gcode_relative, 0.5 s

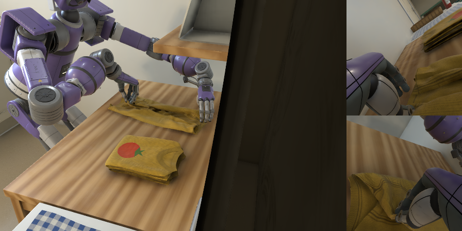R 360 2 58, 0 0 -100, 57 82 0, 0, tips 16 41 125, 22 49 125, 8 49 125, -13 47 122. L 681 36 25, 16 -37 -91, -37 84 -41, 24, tips 15 -27 124, 21 -66 125, 4 -66 125, -13 -67 121. Base. Camera 940 -932 592, -32 81 -49, 92 39 3

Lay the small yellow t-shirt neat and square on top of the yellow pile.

T1 G91 G1 X0.0 Y-0.8 Z-3.6 A0.5 B-0.5 C-0.4 S0.1
T2 G91 G1 X0.0 Y0.0 Z0.0 A0.0 B0.0 C0.0 S25.7
